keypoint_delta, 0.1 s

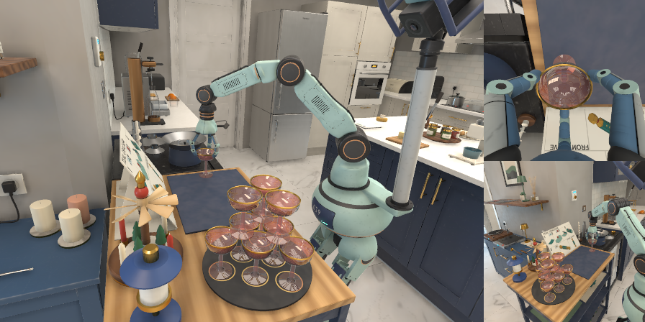R -132 449 1174, 0 100 0, -15 0 -99, 78, tips 0 -47 147, 41 23 147, -41 24 146. Base. Camera 585, 2 38 92, 100 -6 0

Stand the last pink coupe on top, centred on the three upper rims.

R509472476498500486502500516t500511498i486492497m514492497
